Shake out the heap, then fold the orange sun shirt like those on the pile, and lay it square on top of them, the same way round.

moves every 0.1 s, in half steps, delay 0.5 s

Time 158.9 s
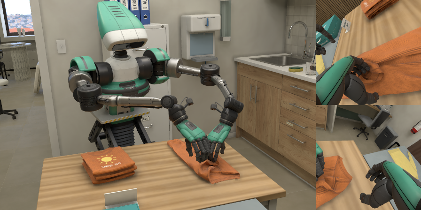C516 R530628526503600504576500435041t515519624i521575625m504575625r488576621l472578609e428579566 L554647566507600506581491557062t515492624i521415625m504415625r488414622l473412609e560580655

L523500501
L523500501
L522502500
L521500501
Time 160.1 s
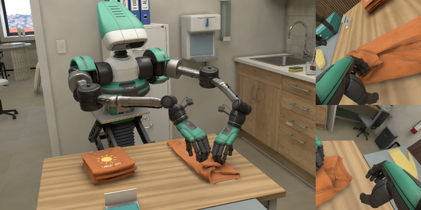C516 R530628526503600504576500435041t515519624i521575625m504575625r488576621l472578609e428579566 L562648566507600506581491557062t515492624i521415625m504415625r488414622l473412609e558582653

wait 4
L502498501t500494500i500505500m500505500r500505500l500504500
L504498500
L510496499i500505500r500505500l500504500
L512496500t500499500i500501500m499500500r500506500l500505500
L513496501t501491500i500505500m500502500r500506500l500506500
L513496501t500499500i500502500m500502500r500502500l500500499
L514498500t500495500i500503500r500503500l500503500
L516498501t500502500i500499500m500501500r500498500l500499500
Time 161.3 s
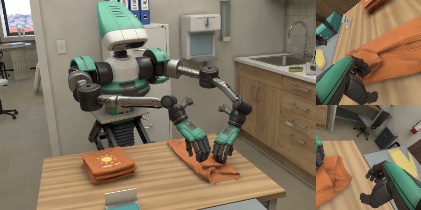C516 R530628526503600504576500435041t515519624i521575625m504575625r488576621l472578609e428579566 L563648566507600505581491557053t515488624i521419625m504419625r488418622l473416610e558582652

L516500501t500501500i500499500m500501500
L518500502i500499500r500498500
L516500501
L516498501i500501500
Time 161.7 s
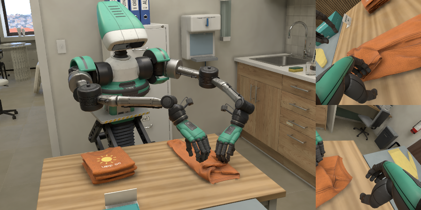C516 R530628526503600504576500435041t515519624i521575625m504575625r488576621l472578609e428579566 L566647566507600505581491557046t515483624i521422625m504421625r488423622l473420609e558582651

L516498498
L516498498
L512496496500498500500
L512490496500494500500
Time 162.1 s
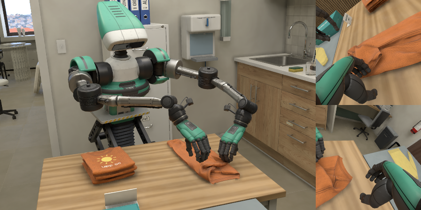C516 R530628526503600504576500435041t515519624i521575625m504575625r488576621l472578609e428579566 L569647566507600505581491557047t515484624i521422625m504422625r488422622l473420609e557583650

L510482495499490502500
L510476495497484501500
L510474492496480502500
L510474492496478502500e517482518
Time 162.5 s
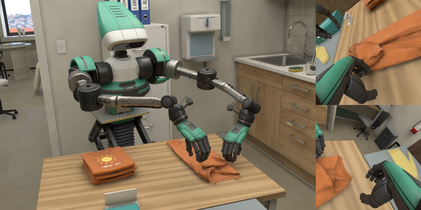C516 R530628526503600504576500435041t515519624i521575625m504575625r488576621l472578609e428579566 L573647566507600505581491558047t515484624i521423625m504422625r488422622l473420609e554583647

L511478490498478503500
L509482489498478503500
L506486483498478503500
L505488477498476503500
